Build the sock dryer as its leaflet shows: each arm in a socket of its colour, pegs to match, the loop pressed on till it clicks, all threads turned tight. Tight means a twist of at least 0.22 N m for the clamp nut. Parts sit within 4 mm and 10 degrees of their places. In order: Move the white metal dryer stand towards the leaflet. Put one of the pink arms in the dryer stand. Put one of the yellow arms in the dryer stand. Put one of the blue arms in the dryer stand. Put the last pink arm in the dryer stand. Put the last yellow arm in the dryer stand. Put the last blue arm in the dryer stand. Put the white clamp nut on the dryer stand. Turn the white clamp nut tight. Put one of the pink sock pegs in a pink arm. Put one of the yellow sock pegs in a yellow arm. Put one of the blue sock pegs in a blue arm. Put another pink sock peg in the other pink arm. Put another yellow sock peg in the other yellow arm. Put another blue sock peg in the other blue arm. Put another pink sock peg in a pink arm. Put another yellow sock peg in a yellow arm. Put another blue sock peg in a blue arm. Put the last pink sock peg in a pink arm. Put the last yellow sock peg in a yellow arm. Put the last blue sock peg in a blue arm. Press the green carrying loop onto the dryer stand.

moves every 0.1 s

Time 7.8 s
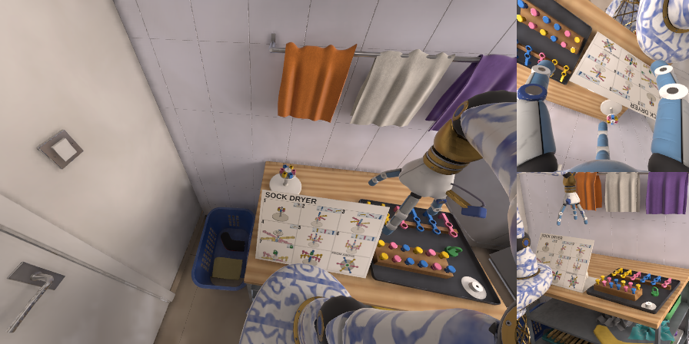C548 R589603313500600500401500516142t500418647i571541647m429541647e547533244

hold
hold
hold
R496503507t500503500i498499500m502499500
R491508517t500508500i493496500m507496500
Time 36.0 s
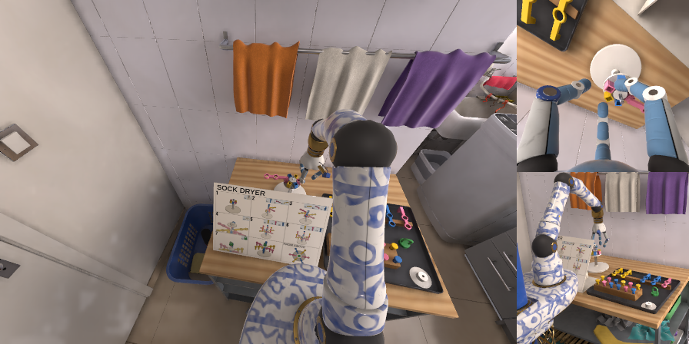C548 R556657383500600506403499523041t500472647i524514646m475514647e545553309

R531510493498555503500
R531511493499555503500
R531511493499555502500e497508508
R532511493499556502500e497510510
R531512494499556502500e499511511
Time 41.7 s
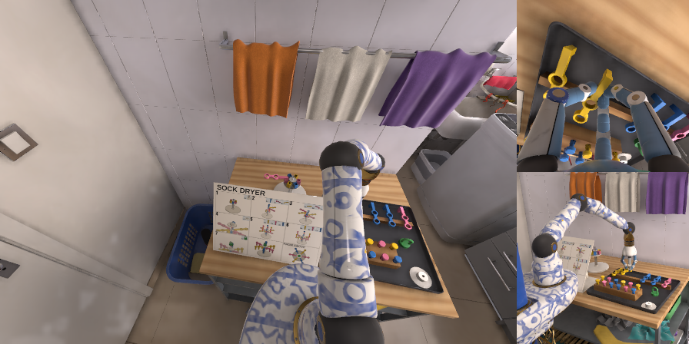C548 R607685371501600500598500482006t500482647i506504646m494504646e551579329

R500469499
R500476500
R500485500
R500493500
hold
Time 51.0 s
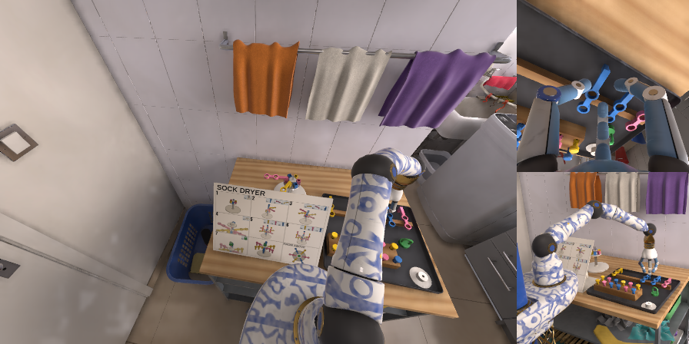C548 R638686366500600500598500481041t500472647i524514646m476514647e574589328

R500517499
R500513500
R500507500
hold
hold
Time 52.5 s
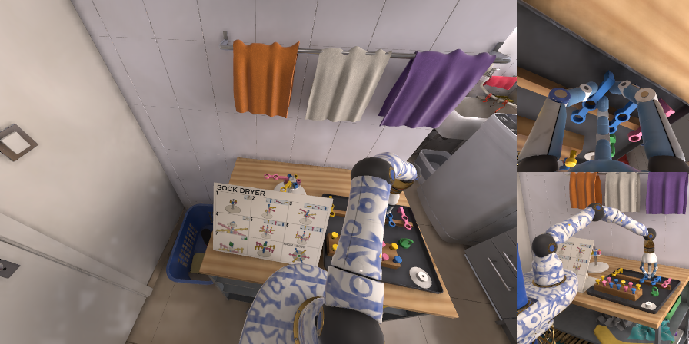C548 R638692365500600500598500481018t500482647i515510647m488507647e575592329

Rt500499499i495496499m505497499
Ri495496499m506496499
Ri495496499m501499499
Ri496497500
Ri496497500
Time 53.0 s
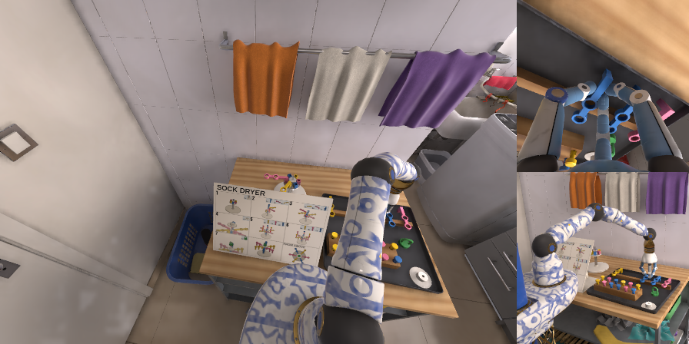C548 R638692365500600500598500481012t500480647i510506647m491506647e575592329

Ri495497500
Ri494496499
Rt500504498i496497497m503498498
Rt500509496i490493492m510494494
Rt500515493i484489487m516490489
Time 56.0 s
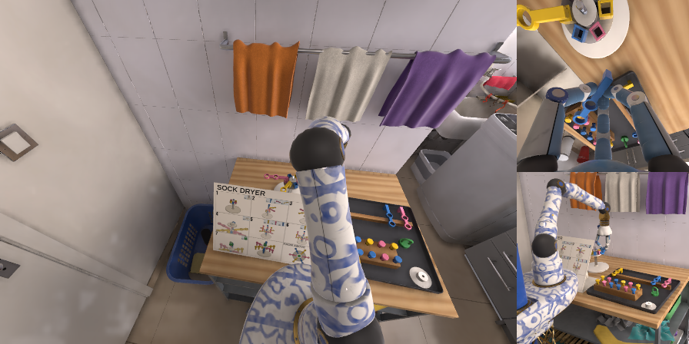C548 R562659376496600499595504530006t500482646i505505646m494505645e529560314

R447495507500490501500
R464501505500493501500
R479506503500496501500
R492507502
hold
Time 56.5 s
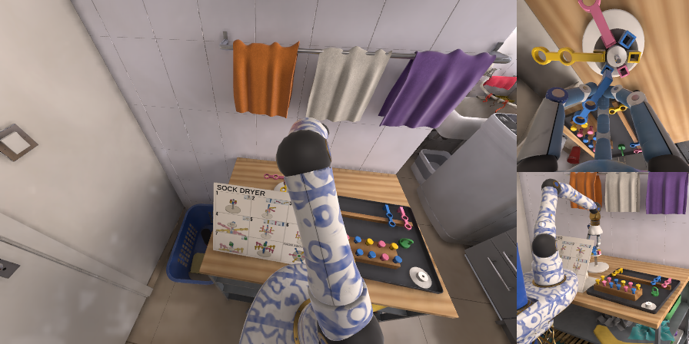C548 R548660378496600498592505538006t500482646i505505646m494505645e523560312

R500501500
hold
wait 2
R500502500500499499500
R500503500501499498500
R500504500
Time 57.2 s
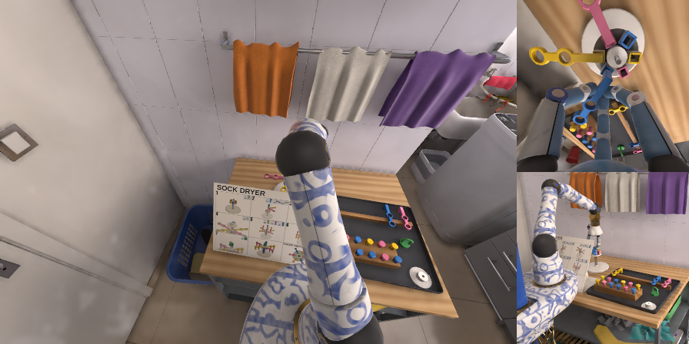C548 R548661378497600499592503539006t500482646i505505646m494505645e522560312

R500503500
R501504500
R500504500
hold
hold
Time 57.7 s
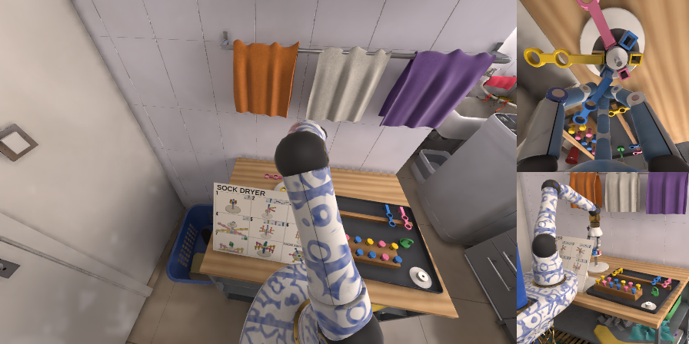C548 R548663378497600499592503539006t500482646i505505646m494505645e522561312

hold
R500502499
R500505499
R501508500
R501510500t500515493i486489490
R500508500
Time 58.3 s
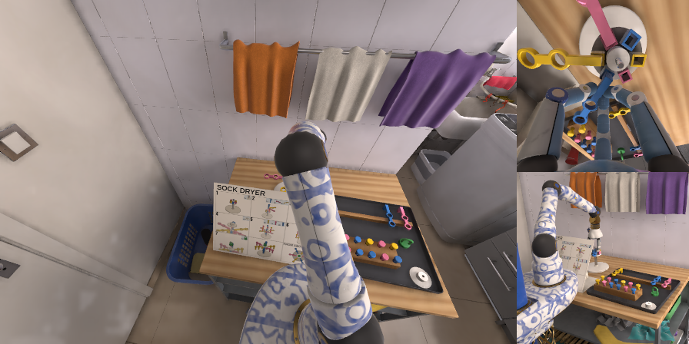C548 R548666378497600499592503539006t500482646i505505646m494505645e522562314

R500504500t500512494i489492492m512492492
R500502500t500504499i496497498m504497498
Rt500499500i500501500m499500500
Rt500499500i501501500m499501500
Rt500499499i502501499m499501499
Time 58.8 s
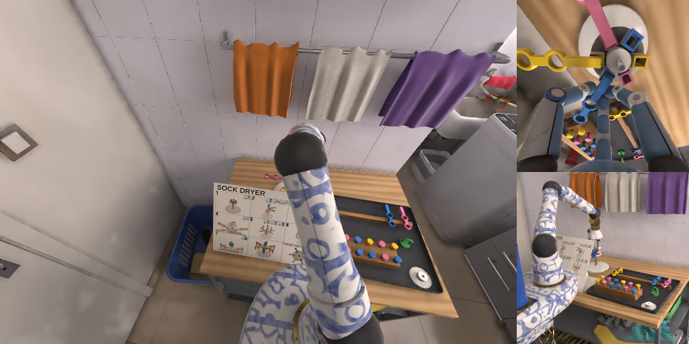C548 R548667378497600499592503539010t500480646i507506646m492506645e522562314

Rt500498499m498501499
Rt500494500i506503500m493503500
Rt500492500i513506500m490505501
Rt500495501i512505501m490505502
Rt500500501i508503501
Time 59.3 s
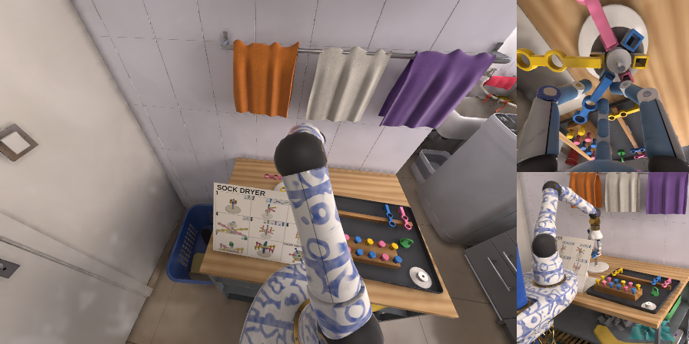C548 R548667378497600499592503539030t500472646i518511646m483511646e522563314

Rt500503501
Rt500504500
hold
Rm499500500
hold
R500498500
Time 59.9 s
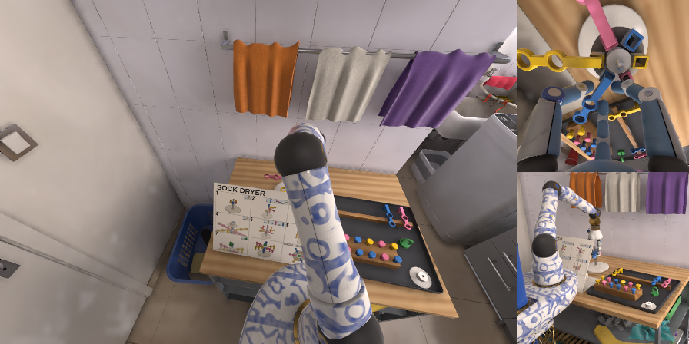C548 R548667378497600499592503539030t500477647i519512647m481512647e522563314

R502492499
R508486498500501500500
R528489495500504499500
R549496493500507499500t500498500i503501500m497501500e517500505
R561501491500509499500t500495500i505503500m495503500
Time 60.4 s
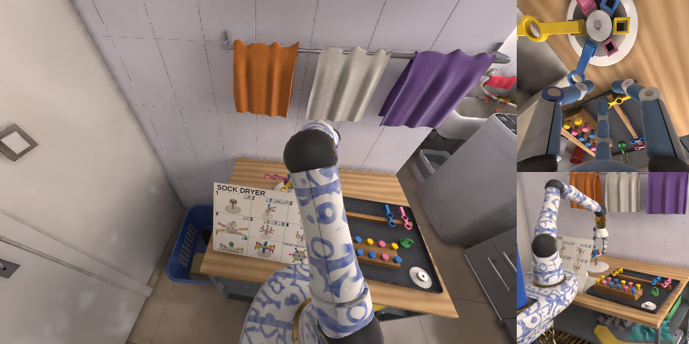C548 R563663376498600500594502533033t500476647i521512647m479512647e526561314

R565504490500509499500
R566506489500509499500
R566507489501510499500
R565507489501510499500
R565508489501509499500e533515512
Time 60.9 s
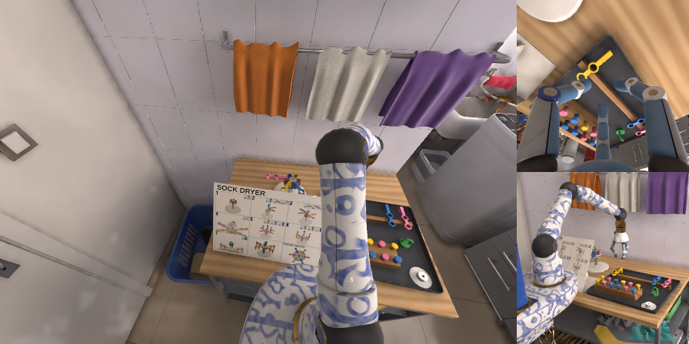C548 R597667370499600500599501516041t500472647i524514647m475515647e544565320

R565509490500509498500
R565509490500509498500
R565509489501509499500
R565510489502509499500
R565511490501509498500
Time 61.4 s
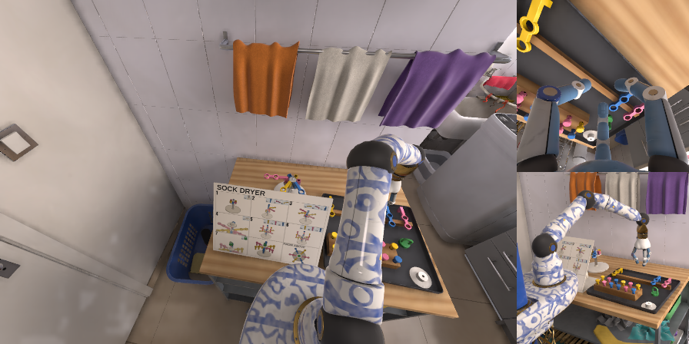C548 R632672365500600501600500499041t500472647i524514647m475515647e565576325

R565511490501510498500
R564512490501510499500
R563513490502509499500
R556514491502508498500
R545514493501506498500
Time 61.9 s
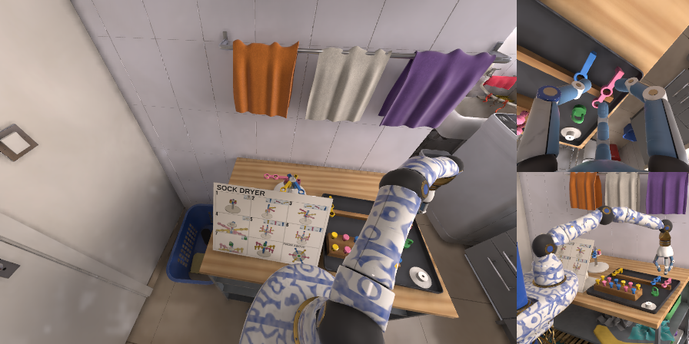C548 R663679360502600501599498483041t500472647i524514647m475515647e591594321

R529512496501504499500
R516511499
R506508501501501499500
R502504501
hold
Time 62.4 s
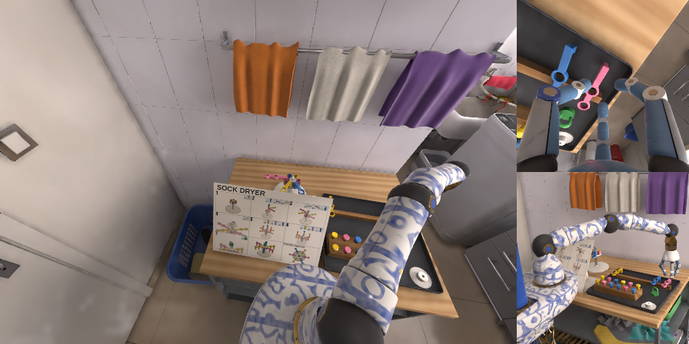C548 R669683359502600502598498480041t500472647i524514647m475515647e600603317

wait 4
R499500500
hold
hold
hold
R500504500
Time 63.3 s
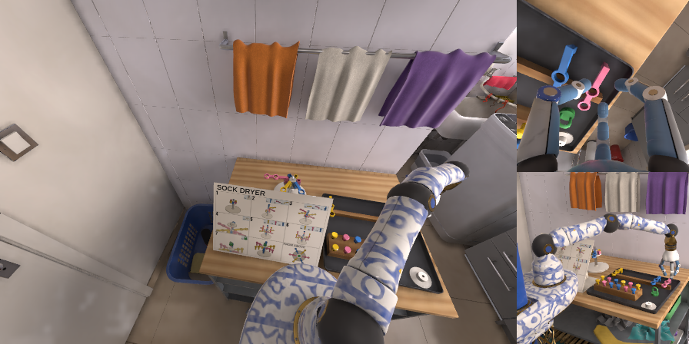C548 R669683359503600502598498480041t500472647i524514647m475515647e599603317

R500510500500499501500
R500516500
R500519500
R500515501
R501510500500500500500
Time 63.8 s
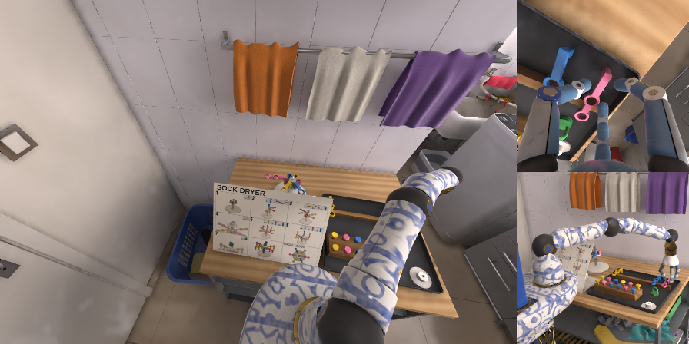C548 R669691359502600502598499481041t500472647i524514647m475515647e601608316

R501504500
hold
hold
Rt500503500i498498500m502498500
Rt500505500i496497500m504497500
Rt500505500i496497500
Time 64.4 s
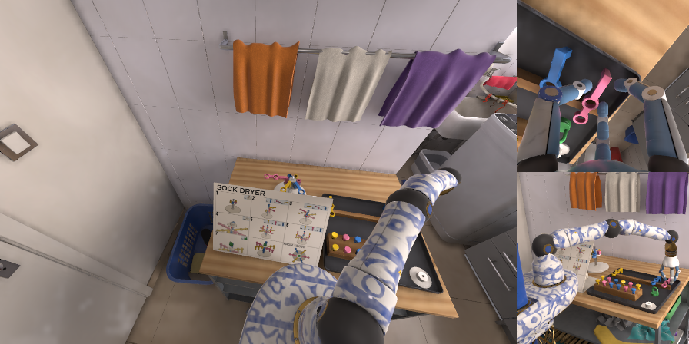C548 R669692359501600502598499481037t500474647i523513647m477513647e601609316

Rt500505500i495497500m504498500
Rt500505500i495498500m504498500
Rt500505500i495498500m504498500
Rt500505500i495497500m504497500
Rt500505500i495497500m504497500
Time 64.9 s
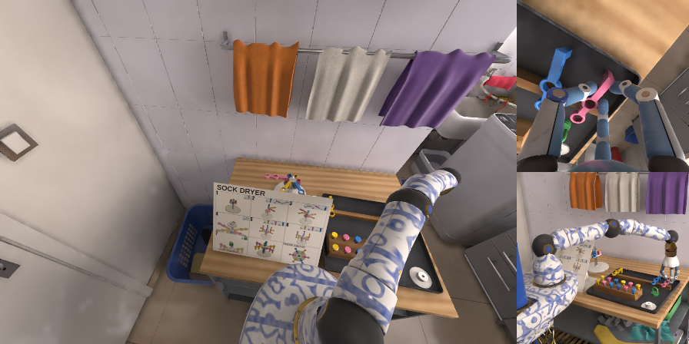C548 R669692359501600502598499481023t500481647i516510647m482510647e601609316

Rt500501500i495497500m504497500
Ri495496500m505497500
Ri494496499m505497500
Rt500500499i494495499m505497500
Ri494495499m505497500
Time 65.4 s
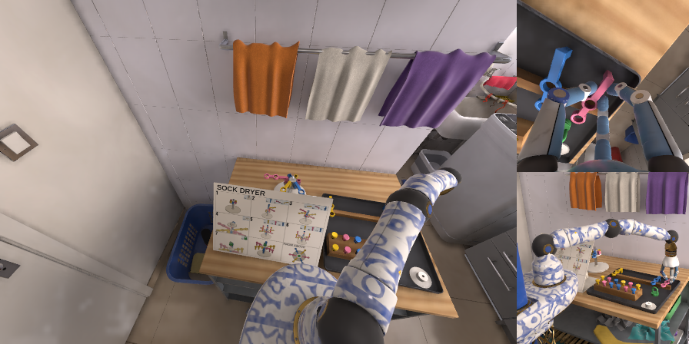C548 R669692359501600502598499481014t500481647i511507648m489507647e601609316

Ri494495499m505497499
Ri494496499m506497500
Rt500504498i495496497m504497498
Rt500511495i490493492m510494493
Rt500516493i483489487m516490488
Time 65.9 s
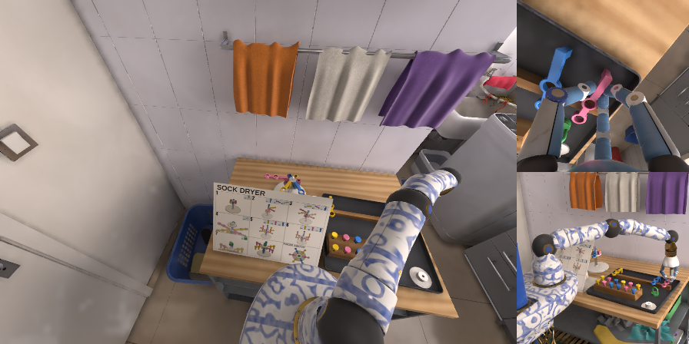C548 R669692359501600502598499481008t500480647i506505647m493504647e601609316

Rt500517492i482488486m517489487
R500496500i483488487m516490488
R500491500m515489488
R500482500i484488488m515489489
R500474499
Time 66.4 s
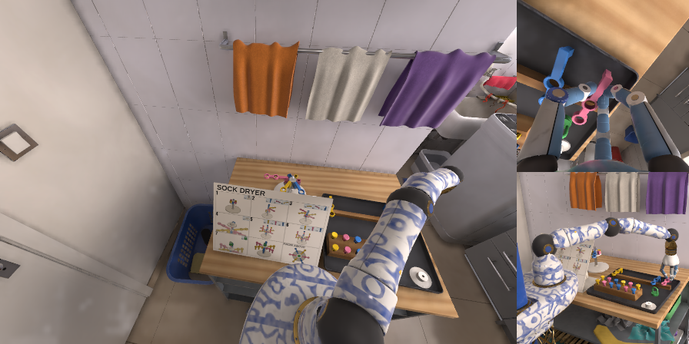C548 R669688360502600502598499481006t500481646i505504646m494504646e601607316

R499469499e496485502
R499469500
R499476501
R500485500
R500493499
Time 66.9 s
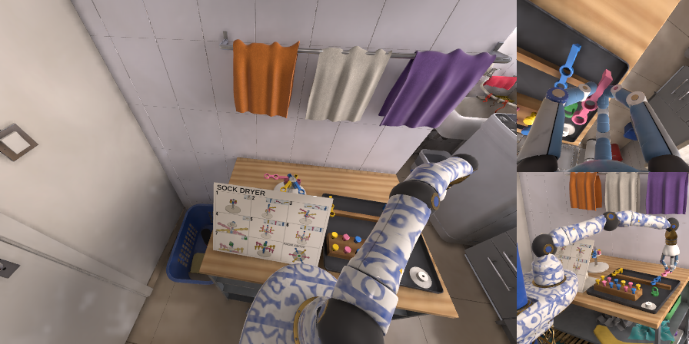C548 R669675360502600502598499481006t500481646i506504646m494504646e599600316

hold
hold
hold
R491498503499496500500i485487488m514488489
R479496506499491500500
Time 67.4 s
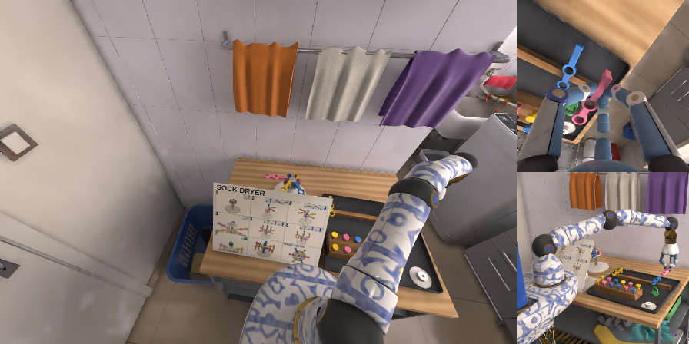C548 R666674360502600501599499485006t500481646i506504646m494504646e598599317

R461492511499484500500
R447490514499478501500
R437488516499475501500
R434488517498473501500e449467510
R432488518498472501500e451472507
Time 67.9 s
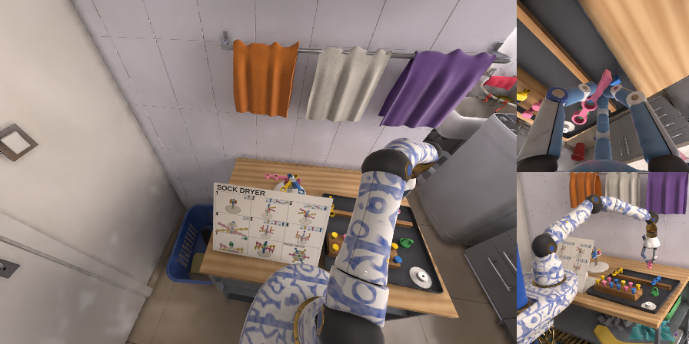C548 R637669368501600500596499527006t500481646i506504646m494503646e576581324

R433488518498472501500
R433488517498472501500
R433488517498472502500t500517492m513488490
R433488518498472502500
R433489518499472502500
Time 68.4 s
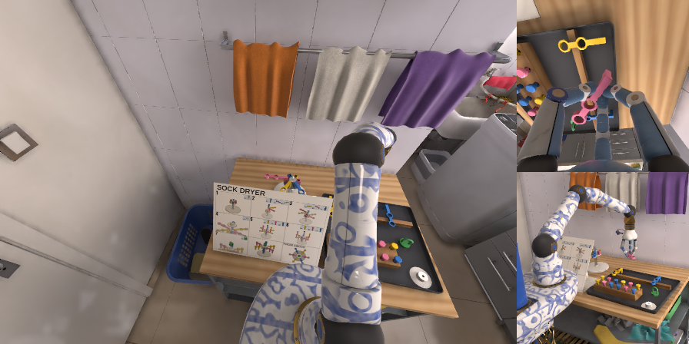C548 R602663377500600498571502570006t500481647i506504646m494503646e554569322

R434490517499473502500e467489494
R434490517499473502500i486487489
R434491518499473502500
R435492518499473502500
R441494516500475502500
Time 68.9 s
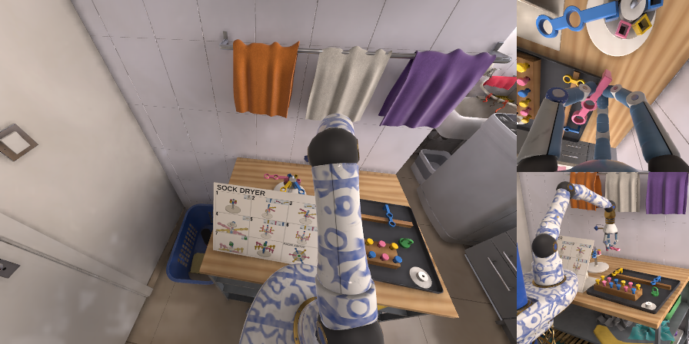C548 R568658386498600496529504596006t500481647i506504646m494503646e539564319

R450497513500479502500
R466502508500486501500
R481506505500492501500
R493506503t500517491i487487489m512487490
R498504501
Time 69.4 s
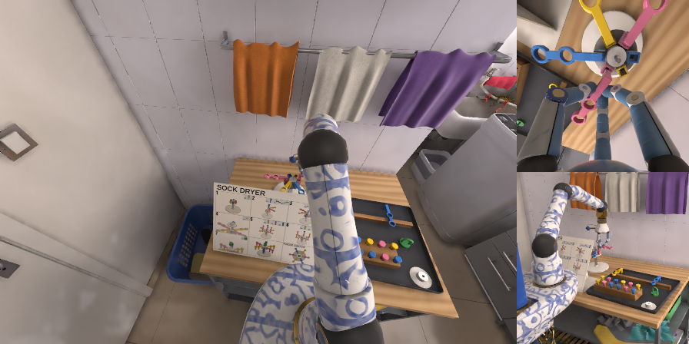C548 R555660389498600496511505599006t500481647i506504646m494503646e534565319

hold
hold
hold
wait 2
R501502501499499499500
R501504501498499499500
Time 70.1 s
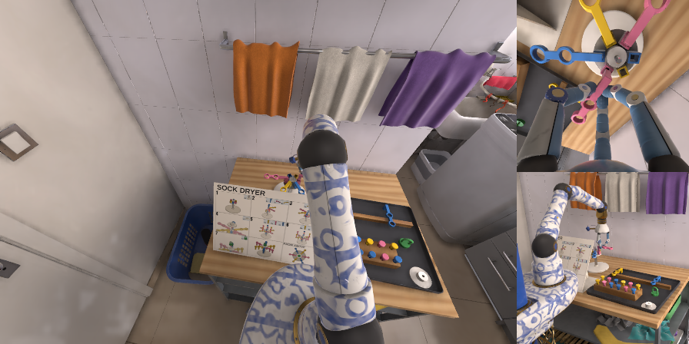C548 R555660389498600495510505599006t500481646i506503646m494503646e534566320

R500505501
R500504501499500500500t500518491i488487490m511488491
R500503500
R500503500
R500503500
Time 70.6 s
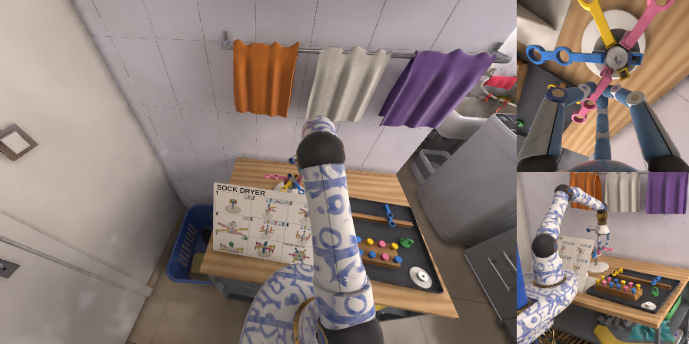C548 R555663389498600493510507599006t500481646i506503646m494503646e534568321

hold
hold
hold
R500502499
R500505499
R500508500
